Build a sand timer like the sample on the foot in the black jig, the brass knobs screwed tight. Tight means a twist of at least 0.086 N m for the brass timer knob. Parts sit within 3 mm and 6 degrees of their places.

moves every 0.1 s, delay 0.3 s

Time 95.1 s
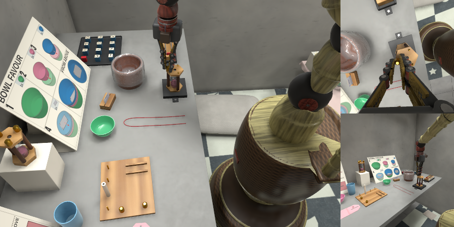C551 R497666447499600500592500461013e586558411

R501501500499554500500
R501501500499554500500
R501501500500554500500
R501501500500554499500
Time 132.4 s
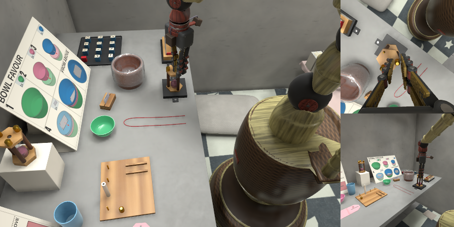C551 R507667442500600500580500440019e594556407

R501501499500446500500
R501500499500446500500
R501500500500446500500
R501501500500448500490
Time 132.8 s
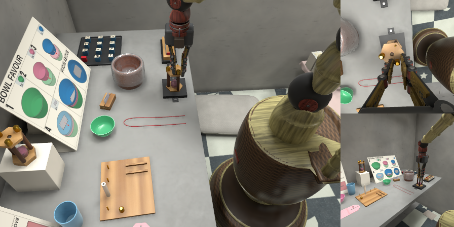C551 R507667442500600500598500518019e594556407

R501501500500463500500
R501501499500480500500
R501500499500491501500
Re503504498
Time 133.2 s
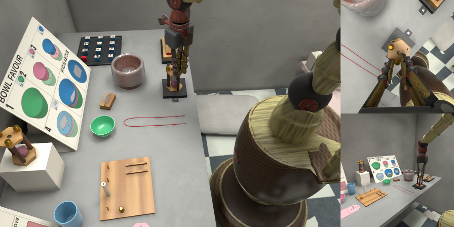C551 R507667442500600500566500576019e594555407

hold
hold
hold
hold
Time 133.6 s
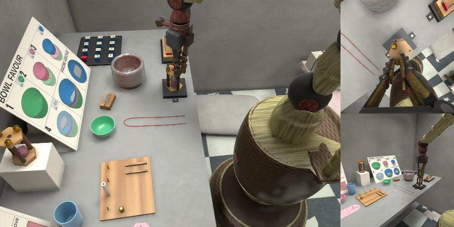C551 R507667442500600500556500583013e595556407

R501500500500523500500
R501501501500546500500
R501501501500554500500
R501500500500554500500
R501500500500554500500
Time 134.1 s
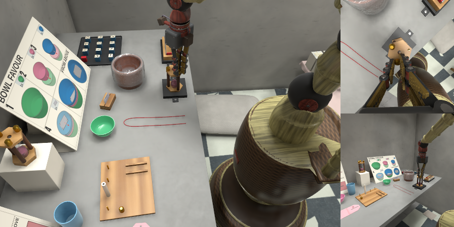C551 R507667442500600500580500559013e595556407

R501500500500554500500
R501501500500554500500
R501501500499554499500
R501500500499554500500
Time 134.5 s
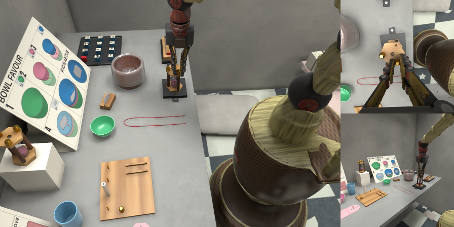C551 R507667442499600500600501492013e595556407

R501501500500554500500
R501501499500554500500
R501500499500554500500
R502500500499554500500
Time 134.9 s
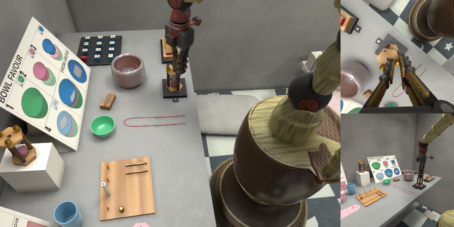C551 R507667442499600500553501415013e595556407

R502501500499554500500
R501501499499554500500
R501501499499554500500
R501500499499554500500
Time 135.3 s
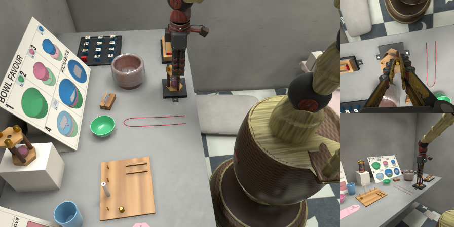C551 R507667442499600500484500401013e595556407

R501500499499554500500
R501500499500554500500
R501501500500554500500
R501501500499554500500
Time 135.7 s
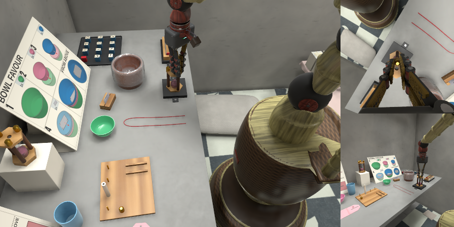C551 R507667442500600500417500444013e595556407

R501501500500554500500
R501501499500554500500
R501501499500554500500
R501501500500554500500
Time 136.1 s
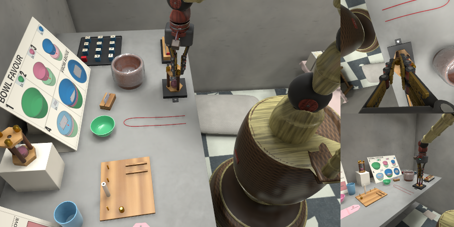C551 R507667442500600500405500532013e594556407

R501501500500554500500
R501501500500554500500
R501501500500551500510
R501501500500537500506
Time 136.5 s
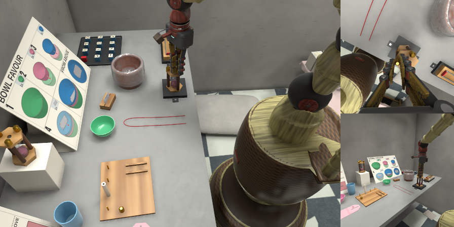C551 R507667442500600500459500591013e594555407

R501501500500517500500
R501500500500486500500
R501500500500459500500
R501501500500448500500
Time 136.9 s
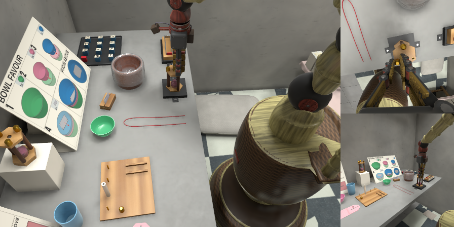C551 R507667442500600500512500599019e594555407

R501501500500446500500
R501500500500446501500
R501500500500446501500
R501501500500446500500
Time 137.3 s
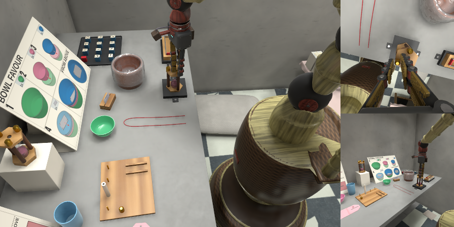C551 R507667442500600500445500584019e594555407

R501501500500446500500
R500501500500446500500
R501500500500446500500
R501500500500446500500
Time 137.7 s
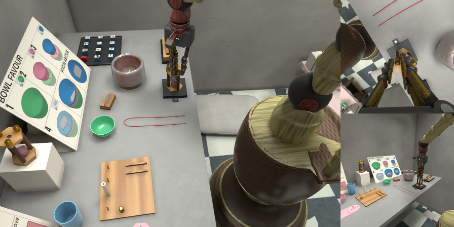C551 R507667442500600500401500517019e594555407

R501501500500446501500
R501501500500446501500
R501501500500446500500
R501501500500446500500
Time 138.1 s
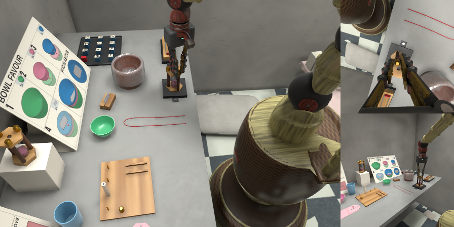C551 R507667442500600500421500439019e594555407

R500501500500446500500
R501500500501446500500
R501500500501446500500
R501501500500446500500
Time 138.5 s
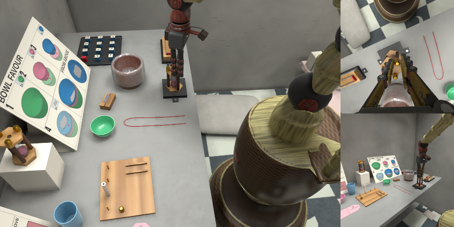C551 R507667442500600500490500400019e594555407

R500501500500446500500
R500501500500446501500
R501500499500446501500
R502500500500446500500
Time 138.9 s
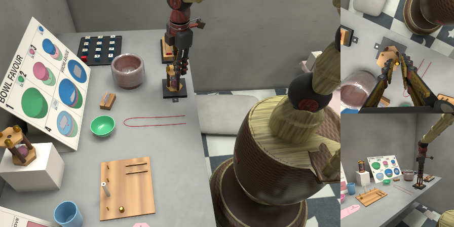C551 R507667442500600500558500419019e594555407

R501500500500446500500
R500501500500446500500
R501501500500446500500
R501501499500446500500
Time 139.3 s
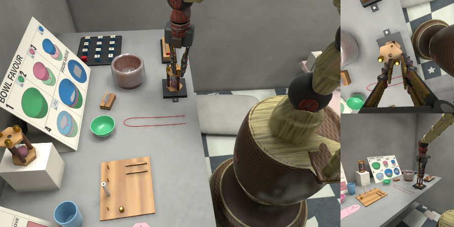C551 R507667442500600500600500498019e594555407

R501500499500448501490
R501500500500463501500
R501500500500480500500
R501501500500491500500
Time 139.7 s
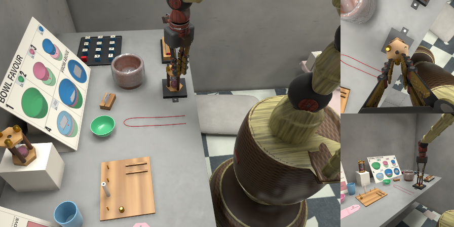C551 R507667442500600500577500564019e594555407

hold
hold
hold
R501501500500500500495
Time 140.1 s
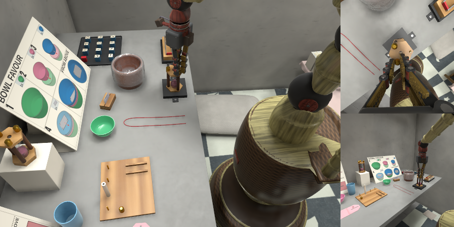C551 R507667442500600500555500583013e594555407

hold
hold
R501501500500523500500
R501501500500546500500
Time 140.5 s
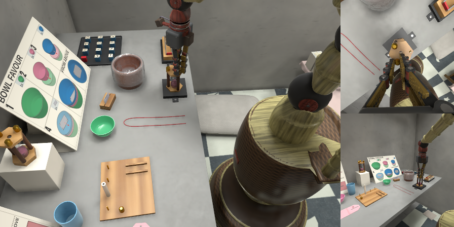C551 R507667442500600500555500583013e594555407

R501501500500554500500
R501501500500554500500
R501501500500554499500
R501501500500554499500
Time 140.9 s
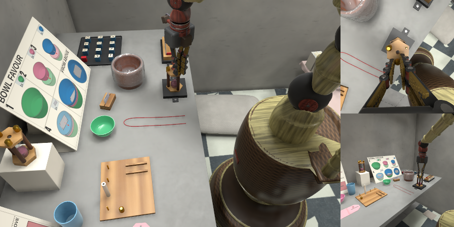C551 R507667442499600500591501542013e594555407

R501501500500554500500
R501501500500554500500
R501501500500554500500
R501501500500554500500
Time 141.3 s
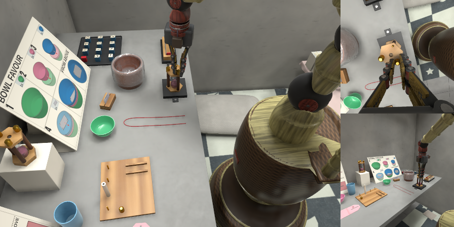C551 R506667442500600500596500472013e594555407

R501501500500554500500
R501501500499555500500
R501501500499555500500
R501501500500554500500
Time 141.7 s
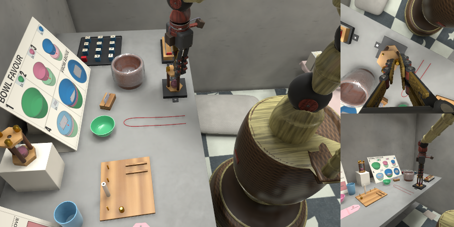C551 R507667442500600500535500406013e594555407

R501501499500554500500
R501501499500554500500
R501501500500554500500
R501501500499554500500
